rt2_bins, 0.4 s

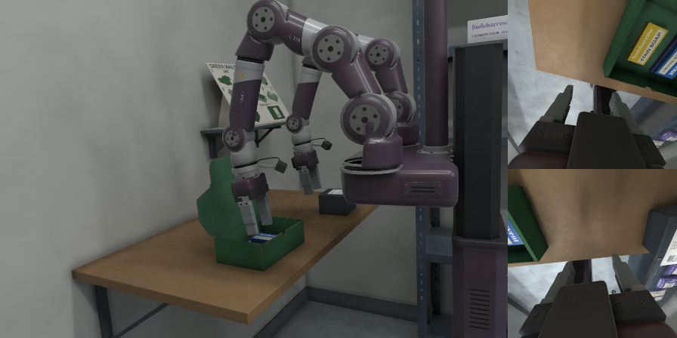R 329 -195 139, -18 0 -98, -1 -100 0, 71. L 332 207 135, -17 -1 -99, 0 -100 1, 70. Base. Camera -118 1081 433, 45 -88 -16, -89 -45 -8

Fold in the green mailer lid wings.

0 128 127 128 128 128 128 62 128 127 128 128 128 128 65 121 146 125
